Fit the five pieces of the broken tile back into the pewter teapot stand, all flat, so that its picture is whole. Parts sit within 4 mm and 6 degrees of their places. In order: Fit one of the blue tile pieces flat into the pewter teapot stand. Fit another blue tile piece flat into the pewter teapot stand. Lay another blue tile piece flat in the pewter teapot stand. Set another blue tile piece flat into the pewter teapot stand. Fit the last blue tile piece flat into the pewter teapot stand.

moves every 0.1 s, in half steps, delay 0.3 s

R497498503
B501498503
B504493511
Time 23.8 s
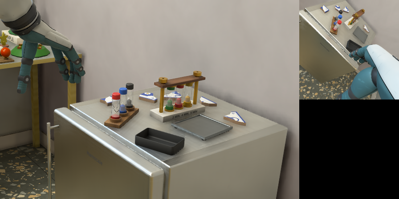C520 R452575480500600500564500577096t515488623i521606624m504606625r487607622l472604602e436521380

B508485523
B512477534
R507502504 B516470545
B520465555
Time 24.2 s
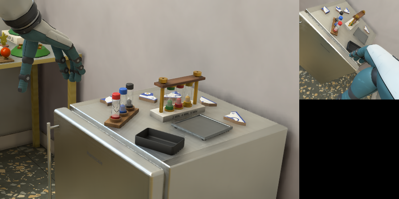C520 R453575483500600500561500579096t515488623i521606624m504606625r487607622l472604602e441522382

B524459565
B527454571
B529451576
B531448581
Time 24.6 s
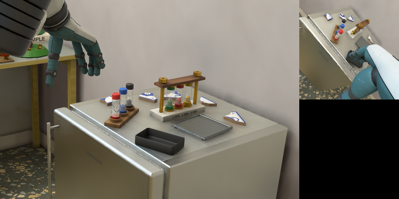C520 R464575498500600500549500587096t515488623i521606624m504606625r487607622l472604602e466522396

B532447585
B532447583
B532448583
B530450579
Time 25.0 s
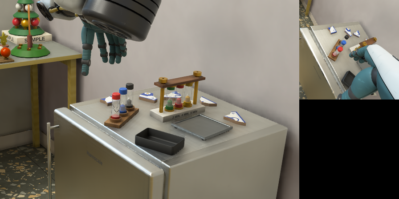C520 R476575523499600500528500596096t515488623i521606624m504606625r487607622l472604602e501521425

B528453575
B526456569
B522461561
B519466553
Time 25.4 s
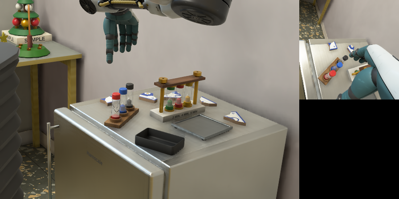C520 R481575551500600500505500600096t515488623i521606624m504606625r487607622l472604602e528521461

B515472543
B511479531
B507487520
B503495509
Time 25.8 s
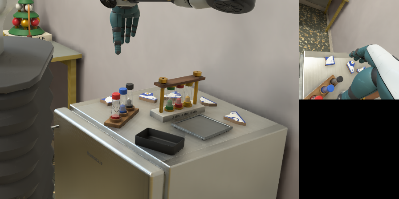C520 R482575570499600500490500599096t515488623i521606624m504606625r487607622l472604602e542521489

hold
hold
hold
hold
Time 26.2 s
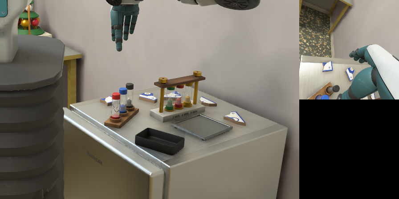C520 R481575575500600500486500599096t515488623i521606624m504606625r487607622l472604602e544521495

hold
hold
hold
hold
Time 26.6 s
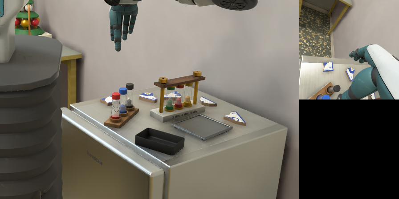C520 R481575574499600500486500599096t515488623i521606624m504606625r487607622l472604602e544522495

hold
Ri499500500m500493500r500499500
Ri497500500m500467494r500480501l501492504
Ri495500500m501445473r501448487l503463506
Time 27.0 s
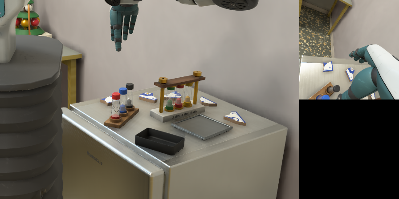C520 R481575574499600500486500599096t515488623i521606624m504606625r487607622l472604602e544522495

Rm502451457r502438457l507439486
Ri497500500m502474462r502461448l506448460
Rm501493480r502488463l504476456
Rm500498493r501499488l500497472
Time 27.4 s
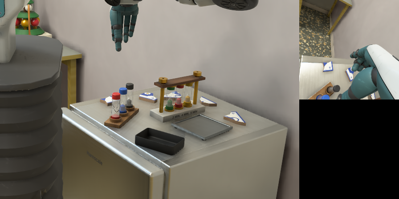C520 R481575574500600500486500599075t515488623i517604624m505551598r489552605l475563606e544522495

Rm500500495r500500498l500500492
R499500503500502500500t500505501i500491501m500500496r500500497l500501496
R515502508498508496500t500512501i500484501
R536506513495518491500t500515501i500485501
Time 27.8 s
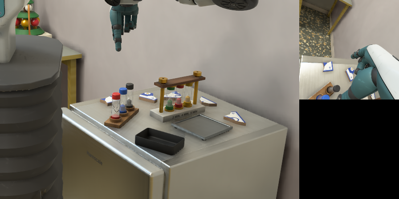C520 R481575574499600500486500599072t515488623i515605624m506543577r490540569l479538562e544522495

R568510519492532484500t500513500i500494500
R596514521489544479500t500507500i500498500
R616512517489552474500t500510501i501486500m500500499r500501499l500500499
R623506507490554467500t500503500i500496500m500500499l501500500
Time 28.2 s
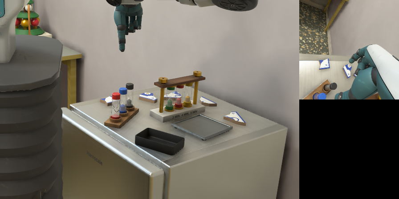C520 R488576576504600497496503600048t515503624i515588625m506544575r490540566l478539559e544520496

R624500493490554462500t500514499i500488499m500500498r500500499l501500499
R623496482491552460500t499499500i499505500m500500501r500500501l500500501
R621498472492552462500t500497500m500500501
R621504465494552461500
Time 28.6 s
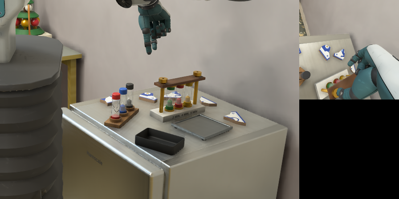C520 R511578578520597486532507595035t515512625i515580625m506544573r490541565l479539559e545514499

R617522465496548471500i500502500
R612542468502544481500t500499500
R595562479509536495500
R577568488513528504500e490566462
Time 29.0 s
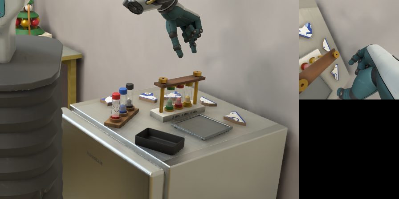C520 R535579572535590473562500579040t515510625i515585626m506544574r490541566l478539560e545514499

R566572498517524512500
R568586501523524520500
R572594504531524525500
R573600503537524528500
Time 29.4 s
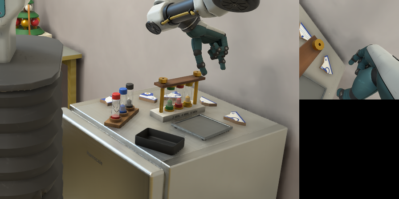C520 R551592569527592472577496564040t515509625i515585626m506544574r490541567l478539560e543526491

R568592501539524528500
R554574500531520522500
R535546498523514515500
R515520499
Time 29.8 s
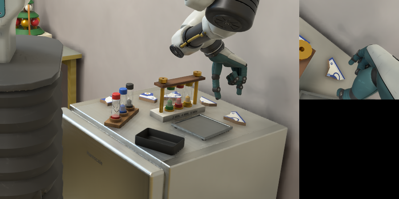C520 R564611570508599489587499550040t515509625i515585626m506544574r490541567l478539560e541534486

R504504500505502502500
R498498501
hold
hold
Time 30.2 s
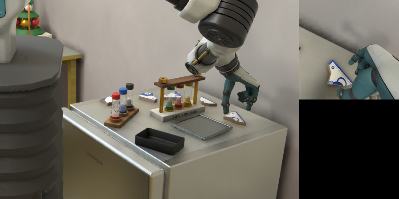C520 R569618570500600499590500544040t515509625i515585626m506544574r490541567l478539560e539538484

hold
R497494499
R497492499
R497492499
R497494499
hold
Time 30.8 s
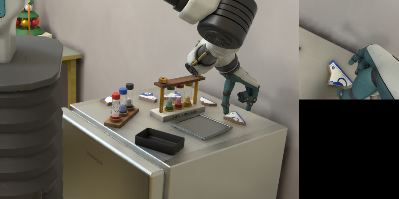C520 R569618571500600500590500544040t515509625i515585626m506544574r490541567l478539560e539538484

hold
R497506499t500504500i500496500
R496516500503498501500
R496526500t500504500i500496500
R497526499t500503500i500495500
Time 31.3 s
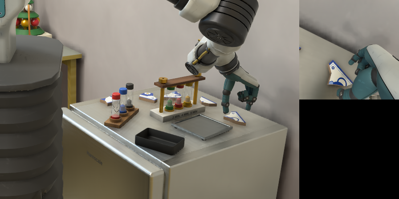C520 R569618571500600500590500544040t515509625i515585626m506544574r490541567l478539560e539538484

R497522499t500503500i500495500
R497514499t500503500i500495500
R497506499t500504500i500494500
Rt500504500i500494500
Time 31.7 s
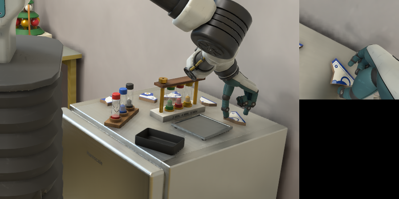C520 R568623571500600501589500545032t515514625i515578626m506544574r490541567l478539560e535546483

Rt500504500i500494500
Rt500505500i500494500
Rt500505500i500493500
Rt500501499i500497499
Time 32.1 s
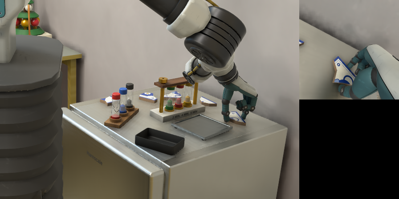C520 R568624571500600501589500545025t515518625i515573626m506544574r490541567l478539560e534548483

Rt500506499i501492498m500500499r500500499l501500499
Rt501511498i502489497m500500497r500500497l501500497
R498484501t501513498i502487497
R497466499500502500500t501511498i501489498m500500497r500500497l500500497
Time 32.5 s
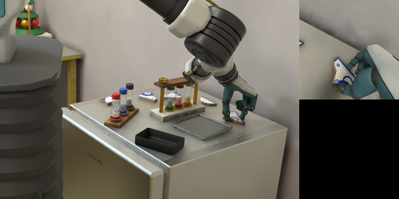C520 R568624571500600501589500545022t515520624i515570625m506544574r490541566l479539560e534548483

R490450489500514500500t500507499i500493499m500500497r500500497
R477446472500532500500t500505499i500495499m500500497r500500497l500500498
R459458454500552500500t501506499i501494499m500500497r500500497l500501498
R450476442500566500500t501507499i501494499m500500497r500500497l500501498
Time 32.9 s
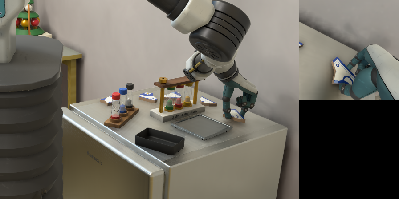C520 R568620570500600501590500543020t515521624i515569626m506544570r490540562l479540556e538541483

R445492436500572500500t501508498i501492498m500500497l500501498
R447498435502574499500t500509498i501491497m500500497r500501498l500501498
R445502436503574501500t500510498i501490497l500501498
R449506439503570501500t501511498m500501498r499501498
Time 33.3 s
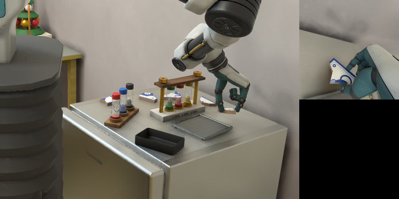C520 R560615561500600502600499506018t515523624i515568625m506544566r490540559l479541553e541534483

R457512450500558500500t501512498i501489498
R468516463498544501500i502489498r500501499
R479512481498524501500
hold
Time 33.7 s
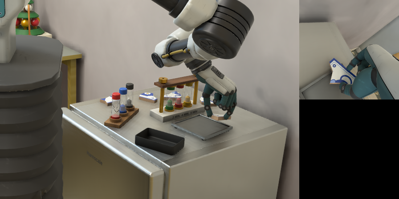C520 R551617549502600503593500463018t515523624i515567625m506545563r490541557l478542551e535545480

Rr499501499
hold
hold
R498496496507502496500
